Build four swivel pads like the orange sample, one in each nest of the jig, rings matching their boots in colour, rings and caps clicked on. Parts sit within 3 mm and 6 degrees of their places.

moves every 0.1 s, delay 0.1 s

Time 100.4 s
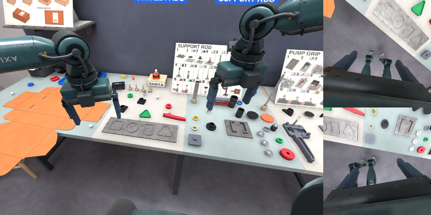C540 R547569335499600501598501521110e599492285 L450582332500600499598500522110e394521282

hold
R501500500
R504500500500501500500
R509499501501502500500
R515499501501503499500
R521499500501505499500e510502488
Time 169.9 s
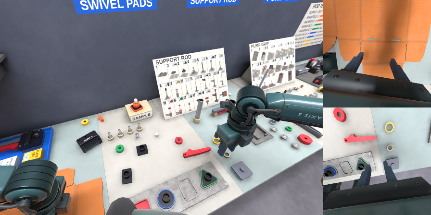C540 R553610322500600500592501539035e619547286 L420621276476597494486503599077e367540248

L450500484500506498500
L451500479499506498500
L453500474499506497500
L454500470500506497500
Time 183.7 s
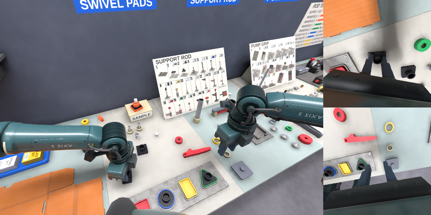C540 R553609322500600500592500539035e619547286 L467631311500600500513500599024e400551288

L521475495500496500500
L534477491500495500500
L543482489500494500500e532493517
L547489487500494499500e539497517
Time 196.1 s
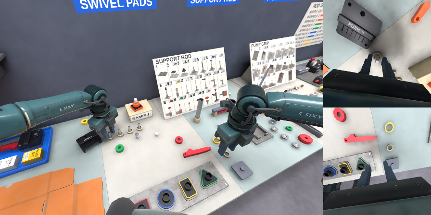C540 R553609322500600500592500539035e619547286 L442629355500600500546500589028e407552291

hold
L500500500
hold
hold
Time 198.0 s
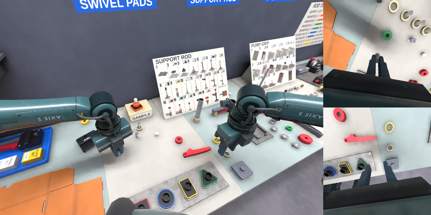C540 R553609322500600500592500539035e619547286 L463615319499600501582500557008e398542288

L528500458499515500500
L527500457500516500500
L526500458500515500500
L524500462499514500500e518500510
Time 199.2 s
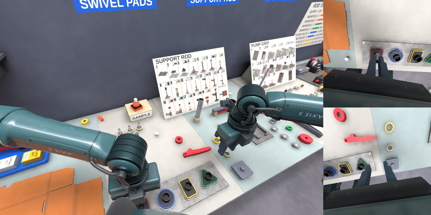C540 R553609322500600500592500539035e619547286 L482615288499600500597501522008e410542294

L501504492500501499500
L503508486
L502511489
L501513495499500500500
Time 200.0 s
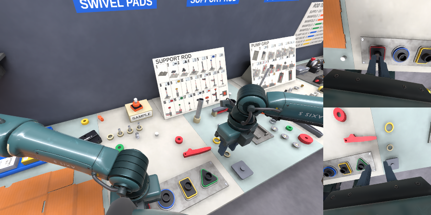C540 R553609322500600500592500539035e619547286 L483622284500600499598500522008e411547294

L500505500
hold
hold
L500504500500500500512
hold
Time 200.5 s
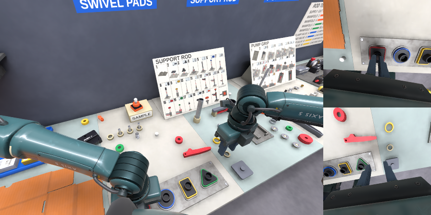C540 R553609322500600500592500539035e619547286 L483623284500600500598500522008e411548294

hold
L500499500
L500494500
L500486501
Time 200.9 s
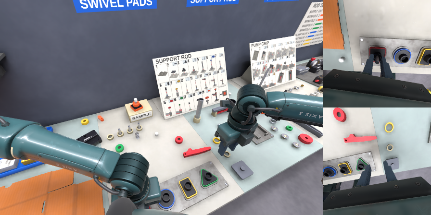C540 R553609322500600500592500539035e619547286 L483624284500600500598500522020e411548294

L496481509501501500500
L491479522501503500500
L485485534501505500500
L481495543502506500500
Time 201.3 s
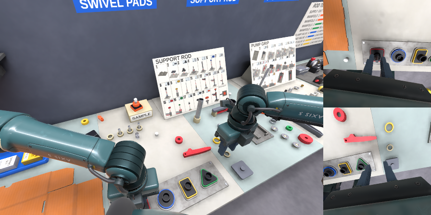C540 R553609322500600500592500539035e619547286 L481617288500600501598500520020e408543293

L479502547503506500508
L479503548503507500500
L479503548503507500500
L479503548503506501500
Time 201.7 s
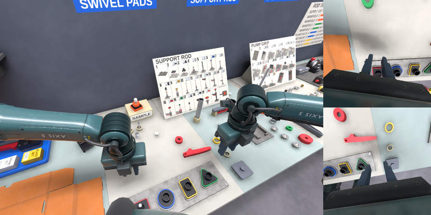C540 R553609322500600500592500539035e619547286 L472616311501600505600499508028e401541289

L479503548503506501500
L480503548503507500500
L480503548503507500500
L480503548503506500500
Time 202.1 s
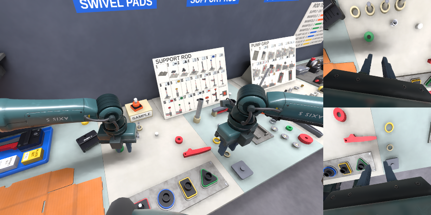C540 R553609322500600500592500539035e619547286 L464618330501600508600499500028e401542289

L480503547503506500500e509503505
L480503546503506501500e514503507
L484502539503505501500
L489502527502504500500
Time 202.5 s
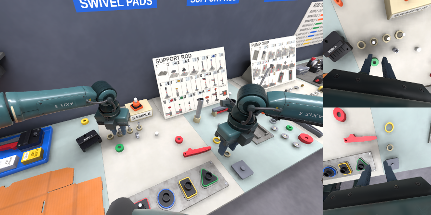C540 R553610322500600500592500539035e619547286 L454620354502599512599499490028e407546292

L494502514
L498500506
hold
L500500500
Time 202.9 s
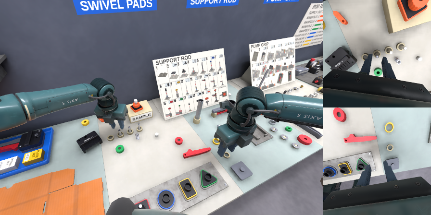C540 R553610322500600500592500539035e619547286 L452621359502599513599499487028e409547293

hold
L500506500501500500500
L501516500501500501500
L501521499
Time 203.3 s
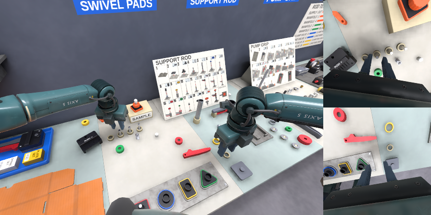C540 R553610322500600500592500539035e619547286 L452623359502599514599500487028e408547293

L501518500
L500511500
hold
hold
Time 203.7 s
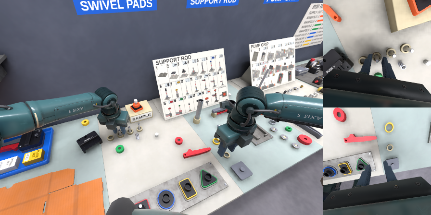C540 R553610322500600500592500539035e619547286 L452630359501599514599500487028e410551293

L500500500500500500472
hold
hold
hold
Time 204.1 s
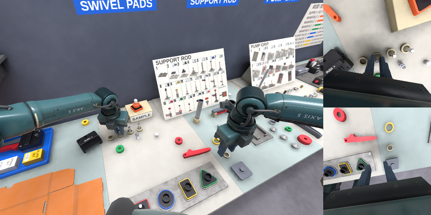C540 R553610322500600500592500539035e619547286 L452630359501599514599500487009e410551293

hold
hold
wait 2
L500491500
L502481497
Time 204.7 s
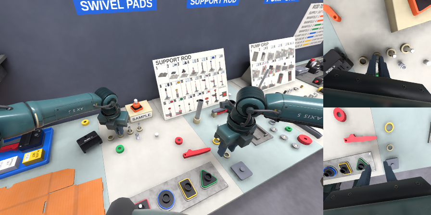C540 R553610322500600500592500539035e619547286 L452629359501599514599500487008e410551293

L510475488
L518475478500499500500
L525481469
L530489462500498500500
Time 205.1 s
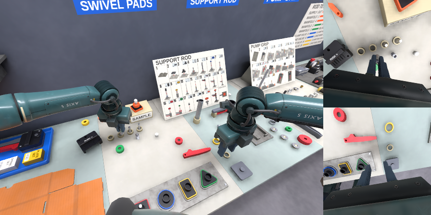C540 R553610322500600500592500539035e619547286 L459618350501599514599500488008e406544292

L533496459
L533499459499499499500
L533500460499498499500
L533499460
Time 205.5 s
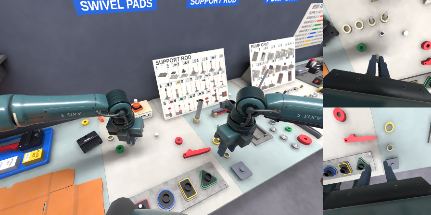C540 R553610322500600500592500539035e619547286 L473617332501599514600500491008e407542293

L533499459500499500500
L532500459500498500500
L532500460
L533499460499499500500
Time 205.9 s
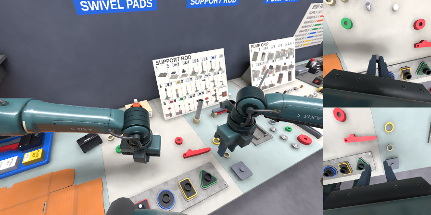C540 R553610322500600500592500539035e619547286 L487617313501599515600500493008e415543296

L533499460500498500500
L530500463500498500500
L522500472
L514500482
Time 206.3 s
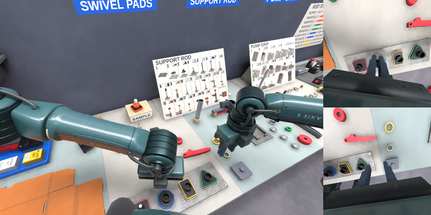C540 R553610322500600500592500539035e619547286 L499616299500599515600501495008e425544298

L507500491
hold
hold
hold
hold
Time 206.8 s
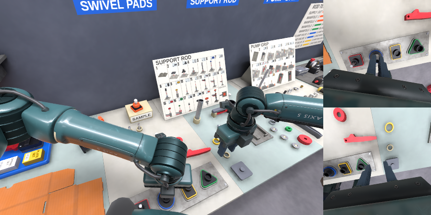C540 R553610322500600500592500539035e619547286 L502616295500599514600500495008e429545299

L500504494500499499500
L500509488
L499512491
L500512497
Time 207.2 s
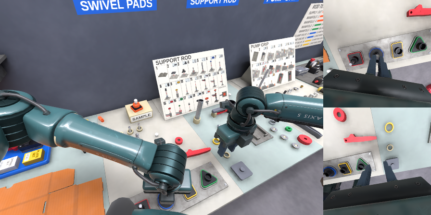C540 R553610322500600500592500539035e619547286 L501620292501599514600499496008e429547299

L500510499
L500509500
L500509500
L500508500
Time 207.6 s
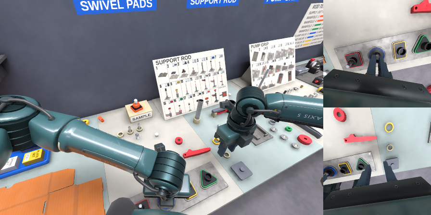C540 R553610322500600500592500539035e619547286 L501624292501599514600499496008e430549299

L500505500
hold
hold
L500504500499500500512
hold
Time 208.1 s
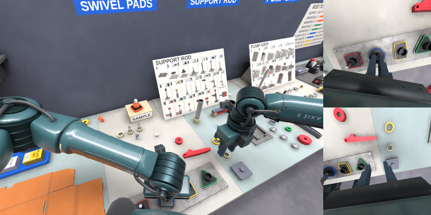C540 R553610322500600500592500539035e619547286 L501624292501599514600500496008e430550299

hold
hold
L500494500
L500486501
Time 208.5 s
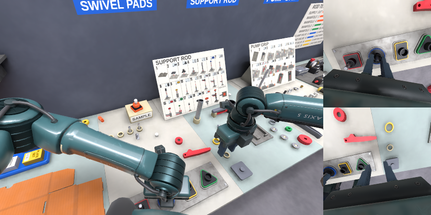C540 R553610322500600500592500539035e619547286 L501625292501599513600500496020e430550299

L497480509500497500500
L491479521500494500500
L486485534500492500500
L482495543500490500500
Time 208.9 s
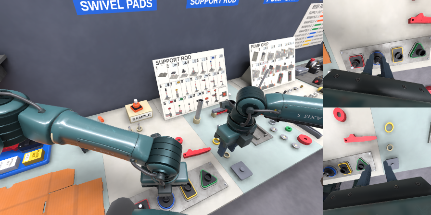C540 R553610322500600500592500539035e619547286 L498617301500599514600499504020e425545298

L481501548500489500508
L480503549500488500500
L481504548500489500500
L481503548500489500500
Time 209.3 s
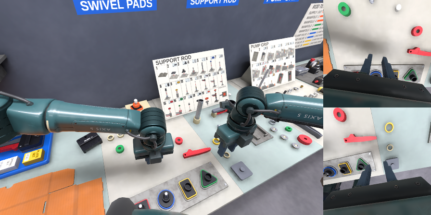C540 R553610322500600500592500539035e619547286 L491617320498599513598500519028e421545297

L481503548500489500500
L481504548501489500500
L481504548501489500500
L480503548500489500500
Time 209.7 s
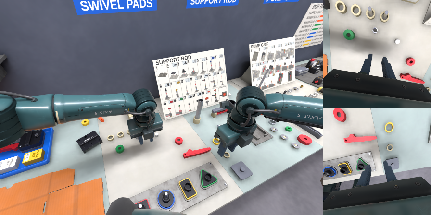C540 R553610322500600500592500539035e619547286 L481619344495599512593500538028e423547298

L481503547500489501500
L482503546500489501500
L485503539501491500500
L489502527501495500500
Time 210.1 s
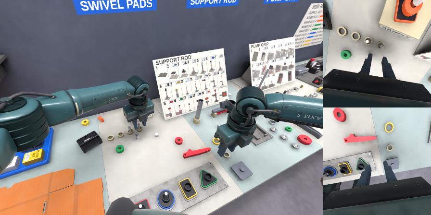C540 R553610322500600500592500539035e619547286 L474620362493599510586501551028e431549299

L494501516501498500500
hold
hold
hold
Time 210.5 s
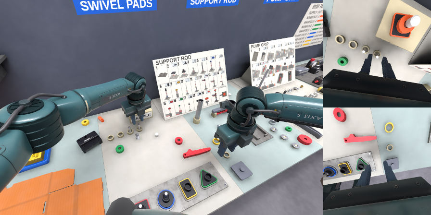C540 R553610322500600500592500539035e619547286 L472621368493599511584500554028e438551299

hold
L501511500500499501500
L501521501
L501521500
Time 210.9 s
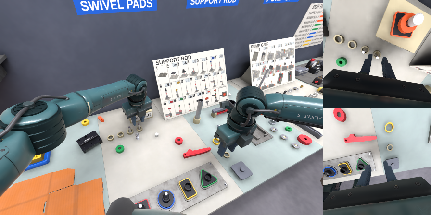C540 R553610322500600500592500539035e619547286 L473624368492599511584501554028e439552299

L500515500501500500500
L500508500
hold
hold
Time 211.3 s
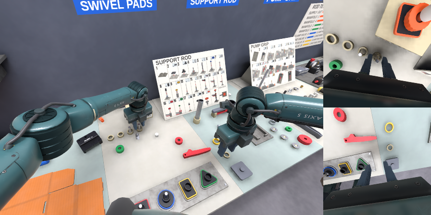C540 R553610322500600500592500539035e619547286 L473630368492599512584500554028e441556298

L500499500500500500472
hold
hold
hold
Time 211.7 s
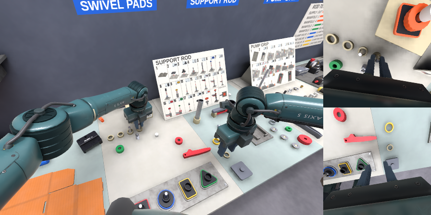C540 R553610322500600500592500539035e619547286 L473629368492599512584500554009e441556298

hold
hold
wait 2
L500491500500501500500
L501481499500502500500
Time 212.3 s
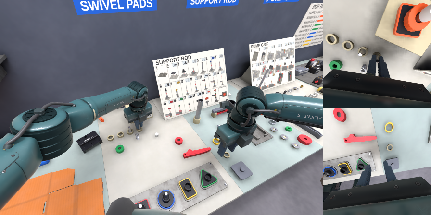C540 R553610322500600500592500539035e619547286 L473628368492599512584500554008e440555298

L507472492500505500500
L514470482500508500500
L522480471500510500500
L528493462499510500500
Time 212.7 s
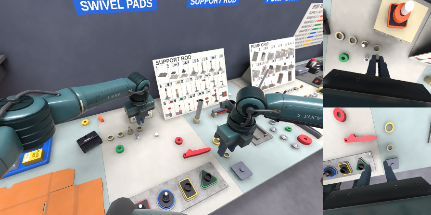C540 R553610322500600500592500539035e619547286 L477617363493599513589500546008e434549299

L532499458499511500500
L532500457499511500500
L532500457500511500500
L533500457500511500500
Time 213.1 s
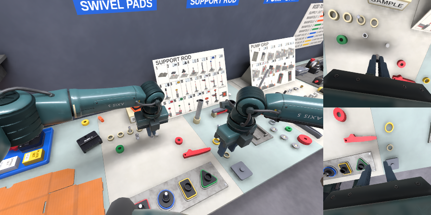C540 R553610322500600500592500539035e619547286 L490617344495599514595500531008e430546299

L533500458499511500500
L532500458499511500500
L532500457499511500500
L532499457500511500500
